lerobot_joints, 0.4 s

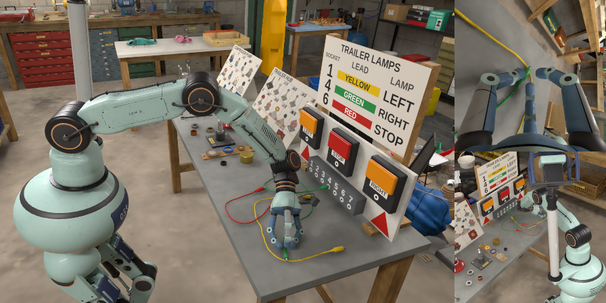R joints -5 63 69 119 -70 17, 586 -156 852, -5 -82 -57, -89 -23 40, 23, tips 0 -20 147, 17 9 146, -17 10 147. Torso joints 288. Base. Camera 430 -835 1545, -2 87 -50, 100 2 1
{"j1.pos": -4.5, "j2.pos": 62.7, "j3.pos": 68.8, "j4.pos": 118.8, "j5.pos": -69.8, "j6.pos": 16.5, "grip.pos": 16, "thumb_x.pos": 0.0, "thumb_y.pos": -19.5, "thumb_z.pos": 146.6, "index_x.pos": 17.0, "index_y.pos": 9.4, "index_z.pos": 146.3, "middle_x.pos": -17.3, "middle_y.pos": 9.6, "middle_z.pos": 147.1, "t1.pos": 288.3, "forward.pos": 0.0, "left.pos": 0.0, "turn_left.pos": 0.0}

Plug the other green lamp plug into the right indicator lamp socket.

{"j1.pos": -3.7, "j2.pos": 63.1, "j3.pos": 69.0, "j4.pos": 118.2, "j5.pos": -69.0, "j6.pos": 16.7, "grip.pos": 17, "thumb_x.pos": 0.0, "thumb_y.pos": -20.2, "thumb_z.pos": 146.0, "index_x.pos": 18.2, "index_y.pos": 10.4, "index_z.pos": 146.8, "middle_x.pos": -17.3, "middle_y.pos": 9.4, "middle_z.pos": 147.1, "t1.pos": 288.3, "forward.pos": -0.1, "left.pos": 0.0, "turn_left.pos": 0.0}
